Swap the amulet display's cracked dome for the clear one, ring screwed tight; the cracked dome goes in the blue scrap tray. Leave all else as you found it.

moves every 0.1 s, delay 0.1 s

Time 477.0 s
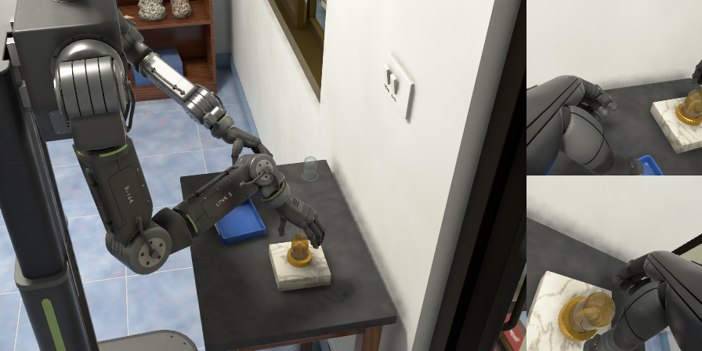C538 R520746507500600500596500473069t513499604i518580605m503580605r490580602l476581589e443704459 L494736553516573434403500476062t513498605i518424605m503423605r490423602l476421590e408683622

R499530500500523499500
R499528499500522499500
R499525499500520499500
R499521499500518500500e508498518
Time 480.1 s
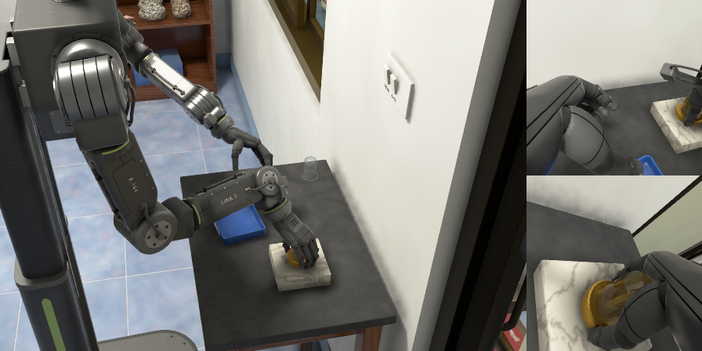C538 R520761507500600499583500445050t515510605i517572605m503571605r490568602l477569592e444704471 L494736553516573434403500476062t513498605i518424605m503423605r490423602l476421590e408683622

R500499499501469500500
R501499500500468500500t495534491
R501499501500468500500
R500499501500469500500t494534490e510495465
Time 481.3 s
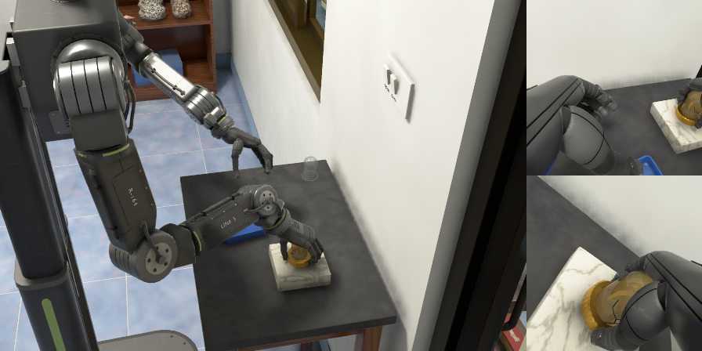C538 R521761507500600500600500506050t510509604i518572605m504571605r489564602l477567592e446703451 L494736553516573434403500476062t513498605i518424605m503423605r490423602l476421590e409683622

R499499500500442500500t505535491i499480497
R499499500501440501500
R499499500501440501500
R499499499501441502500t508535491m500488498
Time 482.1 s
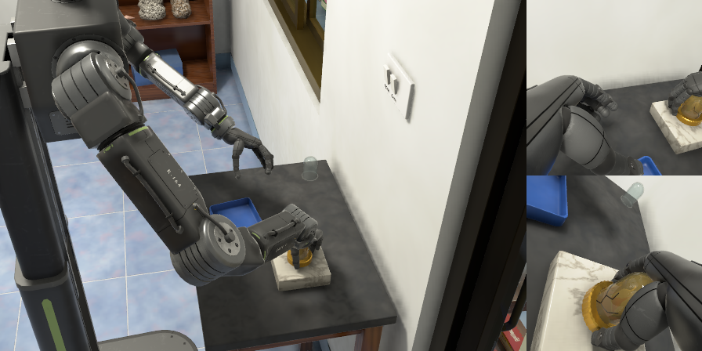C538 R521761507501600498524502597049t511509605i518571605m503571605r489564602l477567592e478681433 L494736552516573434403500476062t513498605i518424605m503423605r490423602l476421590e408683622

R498499500501440501500
R498499500501440501500
R497499500500440501500
R497499500500440501500
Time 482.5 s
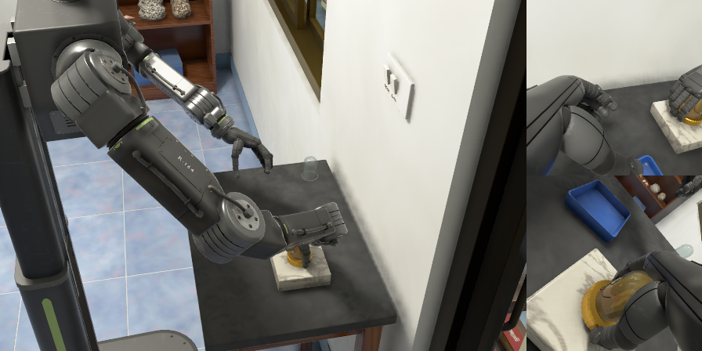C538 R521761507501600499459501591049t512510605i518572605m503571605r489564602l477567592e486680444 L494736553516573434403500476062t513498605i518424605m503423605r490423602l476421590e408683622

R497499500499443501500e520487566
R497498499499459501500
R498498499499477501500
Rt506535490i499480497r500501500
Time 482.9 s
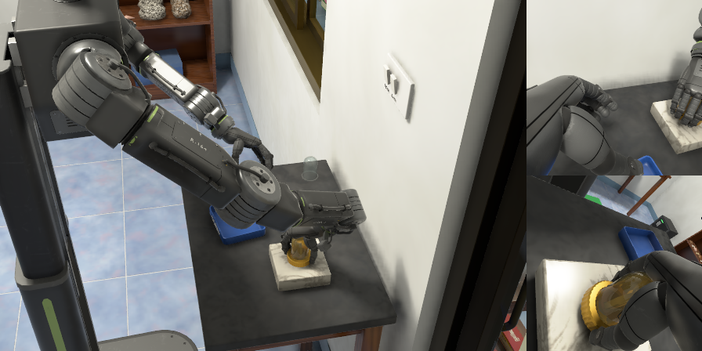C538 R521761507500600500413500550049t512509605i518571605m503571605r489564602l477567592e492677463 L494736553516573434403500476062t513498605i518424605m503423605r490423602l476421590e408683622

hold
hold
Rr501498500
Rt502518497i500490499m500494499r500499500
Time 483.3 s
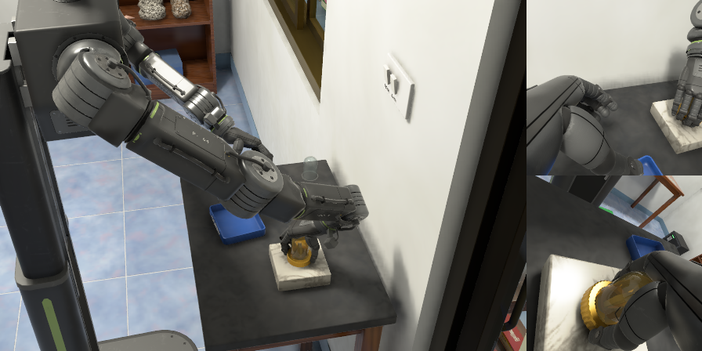C538 R521761507500600500410500543049t513509605i517571605m503571605r489564602l477567592e493676466 L494736553516573434403500476062t513498605i518424605m503423605r490423602l476421590e408683622

R497499498t499500500i500499500m500499500r499500500
Rt500499500i500501500m500501500r500502500l500501500e502497499
R498499498500501499500t500499500i500502500m500502500r500503500l500502500
R499499499500512499500t501500500i500503500m500503500r500503500l500503500
R499500499500531499500t501499500i500503500m500503500r500503500l500503500e497501466
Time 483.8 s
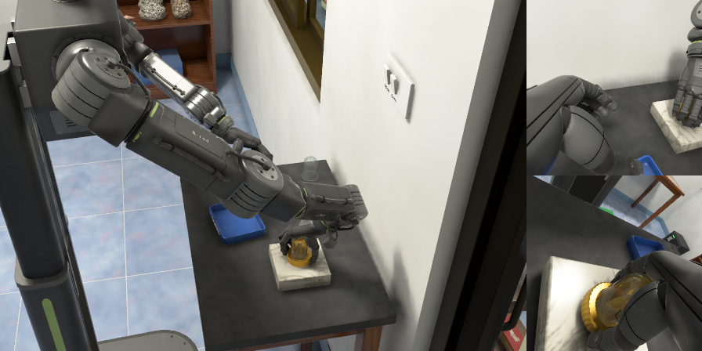C538 R521761507500600500410500543054t512505604i517573605m503572605r489565602l477568592e493675466 L494736553516573434403500476062t513498605i518424605m503423605r490423602l476421590e408683622

R499500499500550500500t501492500i500507500m501507500r500511500l500509499
R499499499500561500500t500494500i500504500m501505500
R500499499501566500500t500497500i500501500m500503500l500506499
R500499499501567499500t500501500i500498500
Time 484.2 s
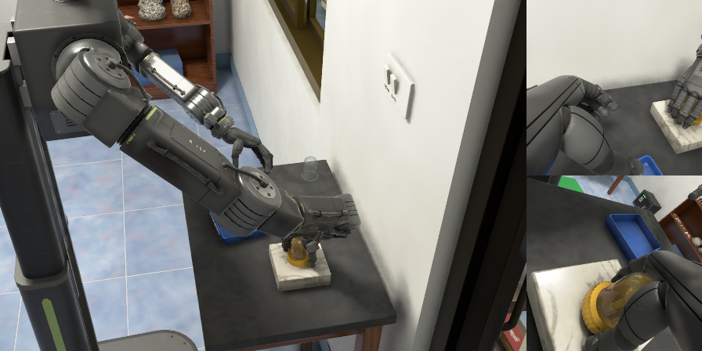C538 R521761507500600498436502577066t513500604i517579605m504577605r489575602l476577591e491676452 L494736553516573434403500476062t513498605i518424605m503423605r490423602l476421590e408683622

R500499499501565499500t500502500
R500499500502560499500
R498499501503556499500m499498501e480505473
R498499503503554499500
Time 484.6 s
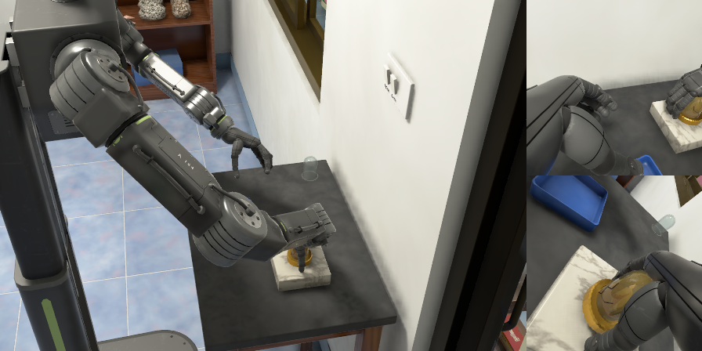C538 R521761507500600497503503600064t513501604i517577605m504579605r489577602l477577591e486675436 L494736553516573434403500476062t513498605i518424605m503423605r490423602l476421590e408683622

R498499503503555499500m498498501
R501499502502559499500
R503499499500564498500
R504499497499568498500
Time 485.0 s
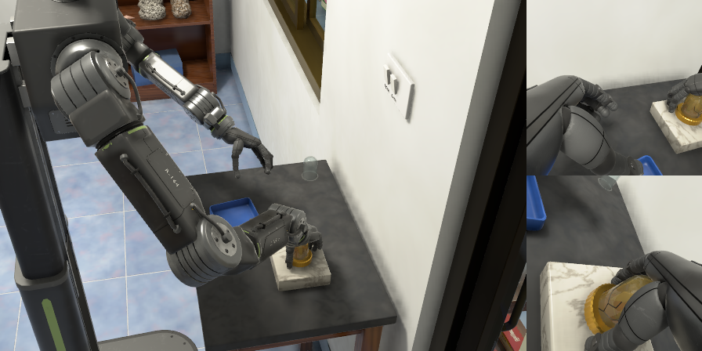C538 R520761508498600500559501581063t513501604i517577605m503577606r489577602l477577591e473684432 L494736553516573434403500476062t513498605i518424605m503423605r490423602l476421590e408683622

R503499496499569497500
R502499496499569497500
R500499497499569498500m501500500e464528563
R499499498499569498500
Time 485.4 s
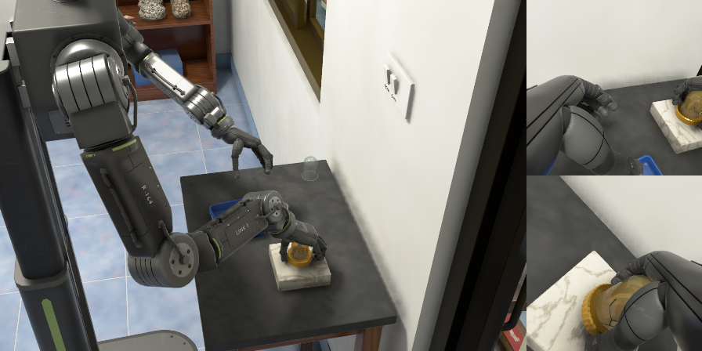C538 R521761508499600500598501520063t513501604i517577605m502577606r489577602l477577591e455698444 L494736553516573434403500476062t513498605i518424605m503423605r490423602l476421590e409683622

R500499499499568498500
R499499499499555499500e485506570
R498499500498535499500
hold
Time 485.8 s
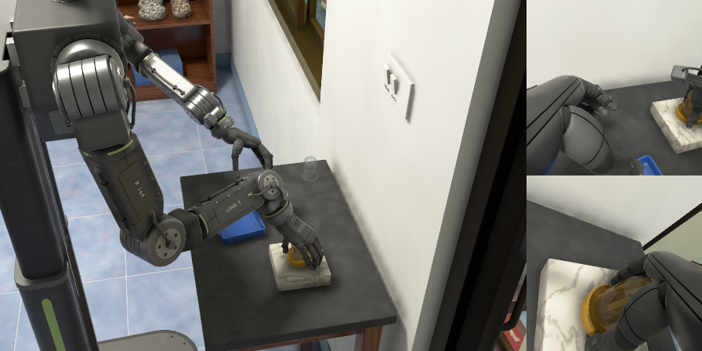C538 R522761507500600501586501449063t513501604i517577605m503577606r489577602l477577591e448703465 L494736553516573434403500476062t513498605i518424605m503423605r490423602l476421590e409683622

hold
hold
hold
R499499498t500504500i500496500m500497499r500496500l500497501
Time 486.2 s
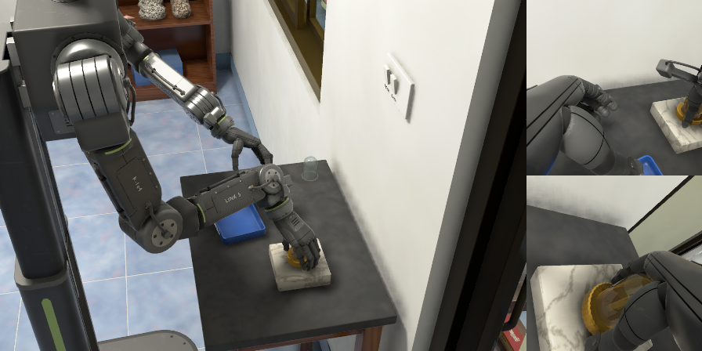C538 R521761507500600499578500438063t513501604i517577605m503577606r489577602l477577591e447704472 L494736553516573434403500476062t513498605i518424605m503423605r490423602l476421590e408683622

R499499498500499500500t500509500i500491500m500491499r500491500l500495501
R498499498t500504500i500498500m500499499r500494500
Rt500515499i500493500m500497500r500495500l500496500
R499499499501499500500t501527496i500488499m500496499l500499499
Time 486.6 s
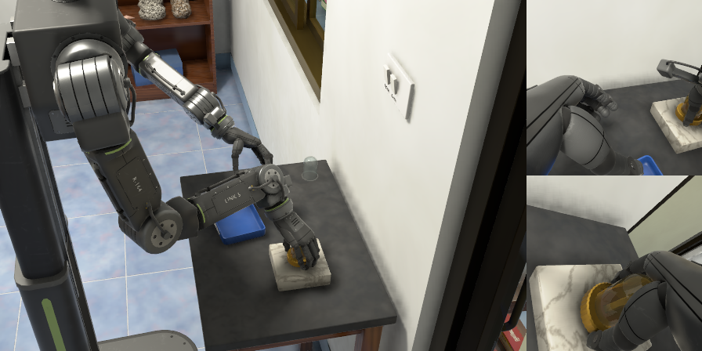C538 R521761507500600499578499438054t513505604i517572605m503571605r489570602l477571593e446704472 L494736553516573434403500476062t513498605i518424605m503423605r490423602l476421590e408683622

R500499499500496500500t502535492i500482498m500491499l499501499
R500499498500479500500l499503498
R501499498500460500500t503535491i500478497m500489499r500496500l499499498
R501499498501445500500
